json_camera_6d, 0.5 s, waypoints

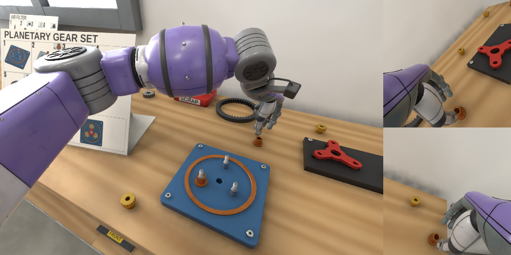R 663 60 359, -1 81 59, 72 -40 57, 28, tips 15 25 125, 24 68 126, 6 68 125, -10 40 66. L 190 -1 466, 0 81 59, -73 40 -55, 28, tips 15 -25 124, 24 -68 125, 6 -68 125, -10 -40 66. Base. Head 26 36. Camera 335, 0 -80 -59
{"right": {"position": [0.663, 0.060, 0.359], "rotation": [-0.695, -0.431, 0.575, 0.719, -0.404, 0.566], "gripper": 0.028, "thumb": [0.015, 0.025, 0.125], "index": [0.024, 0.068, 0.126], "middle": [0.006, 0.068, 0.125], "ring": [-0.010, 0.040, 0.066]}, "left": {"position": [0.190, -0.001, 0.466], "rotation": [0.679, 0.434, -0.592, -0.734, 0.405, -0.546], "gripper": 0.028, "thumb": [0.015, -0.025, 0.124], "index": [0.024, -0.068, 0.125], "middle": [0.006, -0.068, 0.125], "ring": [-0.010, -0.040, 0.066]}, "base": [0.000, 0.000, 0.000], "head": [0.452, 0.637]}

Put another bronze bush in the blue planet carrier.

{"right": {"position": [0.669, 0.071, 0.369], "rotation": [-0.678, -0.436, 0.592, 0.735, -0.399, 0.548], "gripper": 0.028, "thumb": [0.015, 0.025, 0.125], "index": [0.024, 0.068, 0.126], "middle": [0.006, 0.068, 0.125], "ring": [-0.010, 0.040, 0.066]}, "left": {"position": [0.190, -0.001, 0.466], "rotation": [0.679, 0.433, -0.592, -0.734, 0.404, -0.546], "gripper": 0.028, "thumb": [0.015, -0.026, 0.124], "index": [0.024, -0.068, 0.125], "middle": [0.006, -0.068, 0.125], "ring": [-0.010, -0.040, 0.066]}, "base": [0.000, 0.000, 0.000], "head": [0.452, 0.637]}
